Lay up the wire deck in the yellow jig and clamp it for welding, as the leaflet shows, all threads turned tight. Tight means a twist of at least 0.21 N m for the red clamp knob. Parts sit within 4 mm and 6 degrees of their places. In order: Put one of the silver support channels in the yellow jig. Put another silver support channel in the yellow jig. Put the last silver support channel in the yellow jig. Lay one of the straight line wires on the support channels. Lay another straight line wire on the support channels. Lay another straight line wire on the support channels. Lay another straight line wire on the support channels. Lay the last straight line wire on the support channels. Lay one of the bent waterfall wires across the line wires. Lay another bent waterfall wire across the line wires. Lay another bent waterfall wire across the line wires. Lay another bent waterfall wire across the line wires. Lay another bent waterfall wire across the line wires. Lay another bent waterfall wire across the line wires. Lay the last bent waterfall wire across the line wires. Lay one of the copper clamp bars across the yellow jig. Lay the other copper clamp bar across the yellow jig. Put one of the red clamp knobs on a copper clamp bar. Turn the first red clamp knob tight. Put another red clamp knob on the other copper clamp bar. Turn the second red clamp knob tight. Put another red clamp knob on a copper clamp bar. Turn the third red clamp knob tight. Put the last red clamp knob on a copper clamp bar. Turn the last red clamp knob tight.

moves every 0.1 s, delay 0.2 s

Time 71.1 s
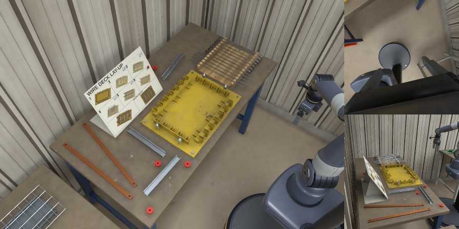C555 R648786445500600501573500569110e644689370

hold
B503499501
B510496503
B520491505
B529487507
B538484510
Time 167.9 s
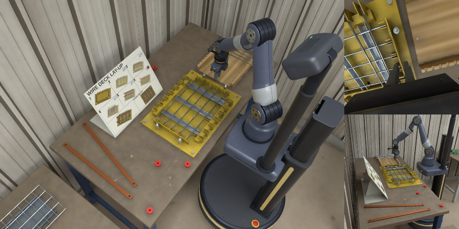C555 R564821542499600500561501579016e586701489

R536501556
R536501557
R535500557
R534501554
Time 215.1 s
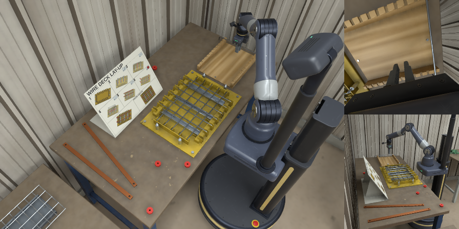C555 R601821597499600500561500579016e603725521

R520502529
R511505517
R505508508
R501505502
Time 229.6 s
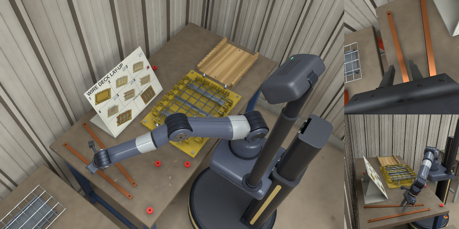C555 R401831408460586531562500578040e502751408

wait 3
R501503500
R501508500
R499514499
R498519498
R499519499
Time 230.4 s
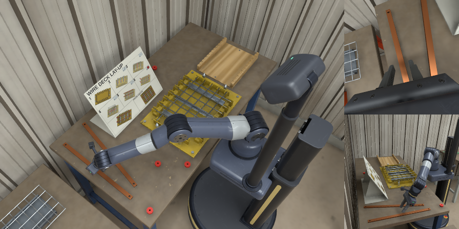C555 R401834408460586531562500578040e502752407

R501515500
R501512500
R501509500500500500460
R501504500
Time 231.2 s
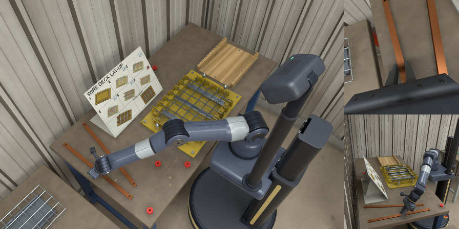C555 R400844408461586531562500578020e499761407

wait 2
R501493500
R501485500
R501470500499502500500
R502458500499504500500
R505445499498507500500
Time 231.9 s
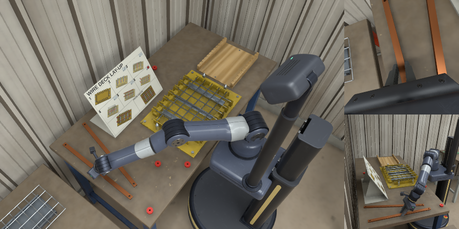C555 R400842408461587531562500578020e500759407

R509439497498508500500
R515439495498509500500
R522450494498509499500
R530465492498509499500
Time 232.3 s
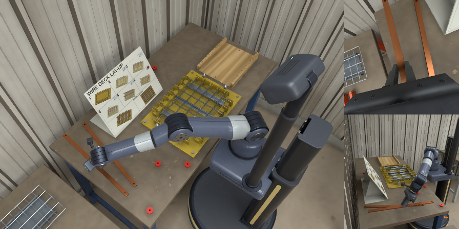C555 R402821407465588532570502572020e503749407

R537480490498509500500
R549490491498510499500
R557494495497512498500
R562496504497514498500
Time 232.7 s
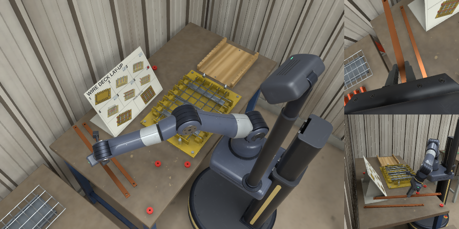C555 R415806404471590533579503561020e511734406

R561497513498514498500
R559498524498515498500
R555498531498516498500
R551498539499517498500
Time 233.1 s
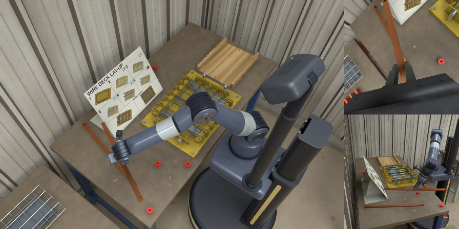C555 R440805404480592534590503543020e524716407

R547497544500517498500
R543497547501516498500
R540497550501517498500
R538498553501517498500
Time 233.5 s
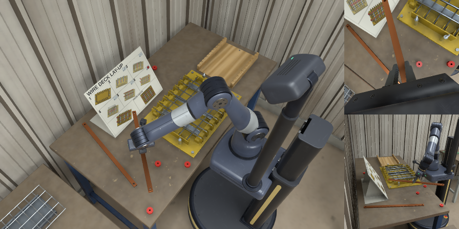C555 R462806420492593535598501519020e536705415

R536498555502517499500
R533498555503517499500
R532497557503516498500
R529497557503515498500
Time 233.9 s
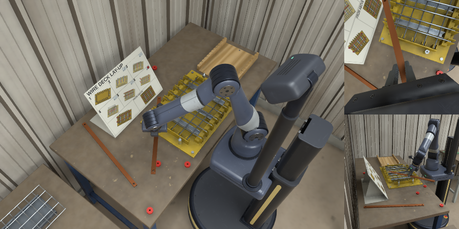C555 R479806442503593537600499493020e543700424

R528498558503515499500
R528498559504515499500
R526497559504514499500
R525499560504513499500
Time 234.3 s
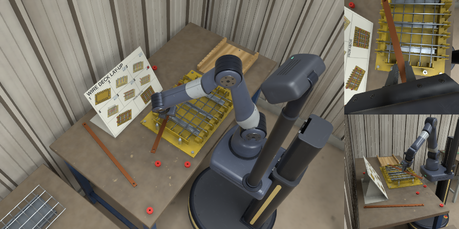C555 R493806467515591538595497469020e547698434

R524502560505512499500
R523509557505510499500
R521516551504509499500
R516525539503507499500
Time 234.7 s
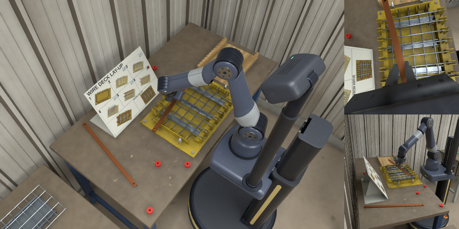C555 R504807492524589539586499450020e548699444

R511531527503506500500
R505528513
R502521504501501500500
R501510500
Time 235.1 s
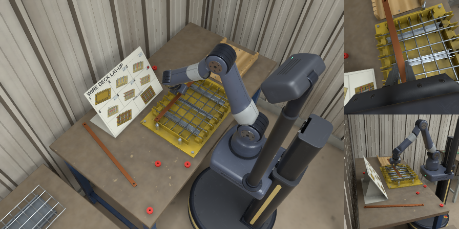C555 R511818510530587540580500440020e542706455

R500502499
hold
hold
hold
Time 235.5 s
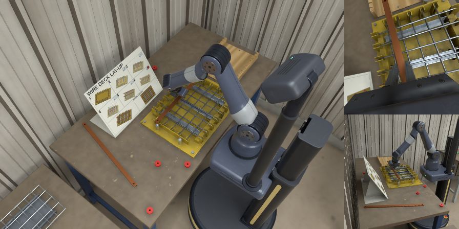C555 R512824511530587540579501439020e539709458

hold
hold
R501498499
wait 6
R500501498
R499504498
R499506499
R500507499
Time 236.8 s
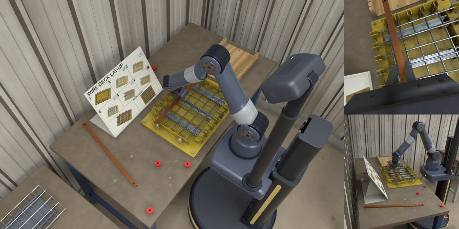C555 R511825511530587540579501439020e538709458

R501508499
R501507499
R501507500
R501507499
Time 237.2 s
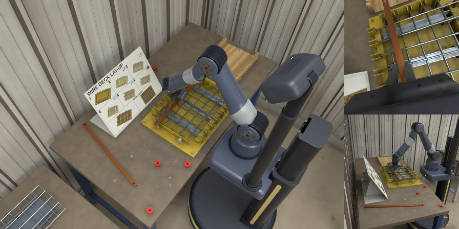C555 R511829511530587540579501439020e536711459

hold
hold
hold
R501499500500500500512
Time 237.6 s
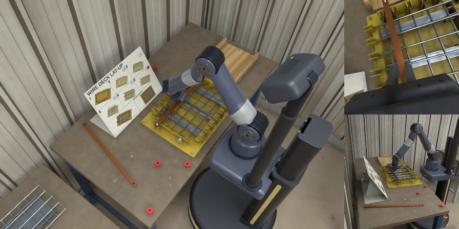C555 R511832511530587540579501439020e534713460

hold
hold
hold
R501497500
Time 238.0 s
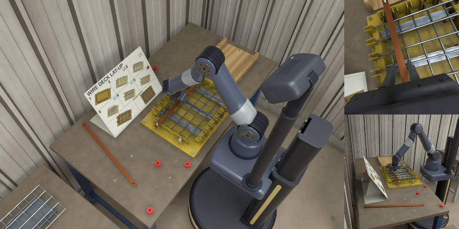C555 R511832511530587540579501439032e534713460

R501492500
R500488499500500500508
R498487497499499500500
R491490491499497500500
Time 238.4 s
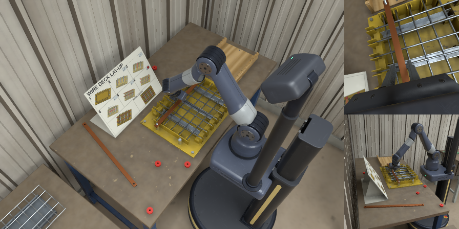C555 R511830511530587540579501439032e535712460

R481494484498496500500
R471497475496493499500
R463498468494489499500
R456499463492486499500
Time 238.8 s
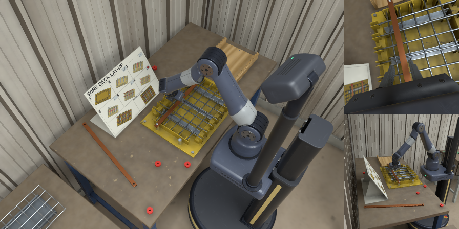C555 R505826505528588539582499443040e535711456

R455499462492484499500
R454500461491481499500
R454500460491479500500
R454500460491478500500
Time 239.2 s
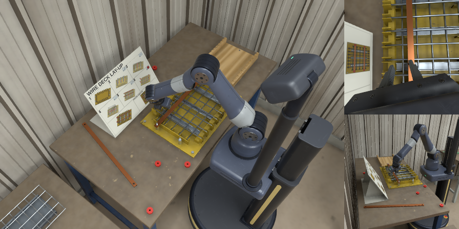C555 R485826489522591535593492463040e529713449

R454499461491478501500
R453500461492478501500
R453500461493477501500
R453500460493476502500
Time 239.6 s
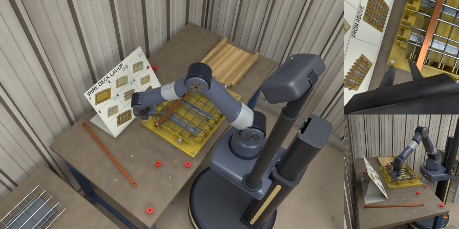C555 R463826472511595528599489497040e522717442

R454499461493477503500
R454499461494478503500
R453500460495479503500
R454501462497481503500
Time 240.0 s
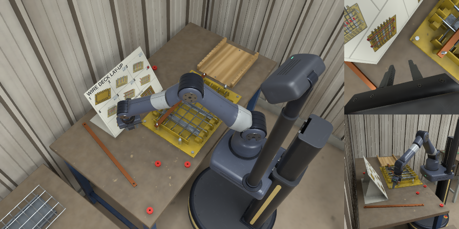C555 R442826455500598521594493533040e515724436

R455503463497483503500
R461505466498487503500
R469507474499491503500
R479509482499494502500
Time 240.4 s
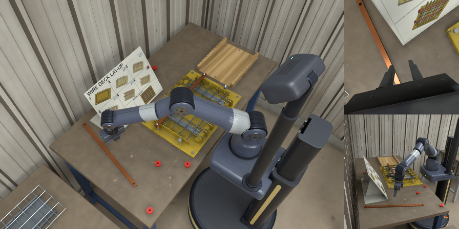C555 R421827438492599515582498558040e506737429

R490512492499497501500
R498510497
hold
R501500500
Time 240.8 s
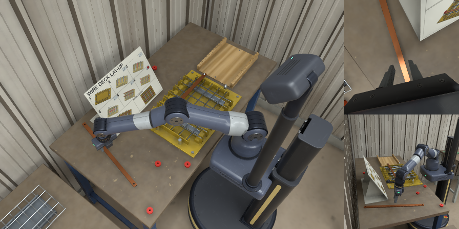C555 R413832432489599513577500564040e501749425

hold
R501499501
hold
hold
R502498501
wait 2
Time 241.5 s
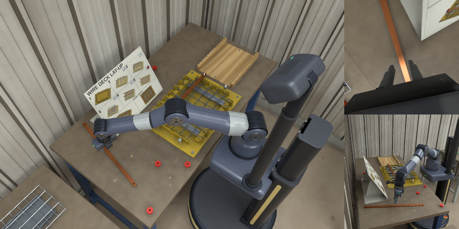C555 R413832432488598513577501564040e500750425

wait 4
R501503500
R501507500
R500514499500499500500
R500518499
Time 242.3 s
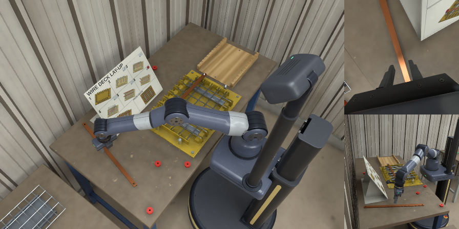C555 R413833432488598513577501564040e500750425

R501518499
R501515500
R501511500
R502509500500500501460
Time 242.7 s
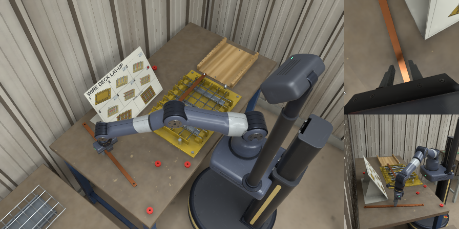C555 R412840432489598513576500564040e499754425

R502504500
R501500500500500500500
hold
hold
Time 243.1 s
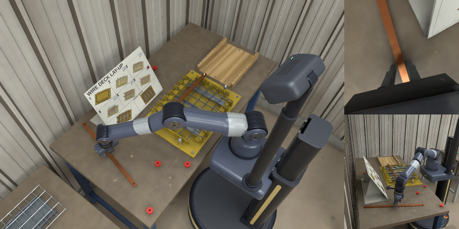C555 R413845431488598513576501564029e498756425

hold
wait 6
R501493500
R501485500
R500470500
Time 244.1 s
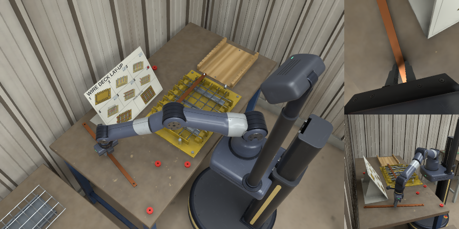C555 R412844431488598513577500564020e498756425

R501457500
R502442499
R504435498
R504431497
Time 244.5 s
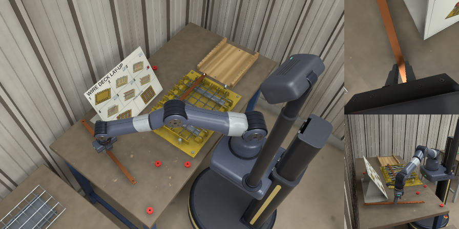C555 R412834431488599513576501564020e500751425

R507433496
R510434493
R514438490
R518451487
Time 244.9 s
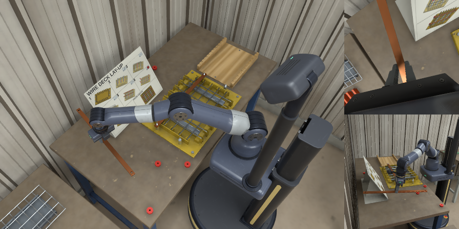C555 R414807430489599513576501564020e505739425

R523466484
R532481479
R540492477
R546496480
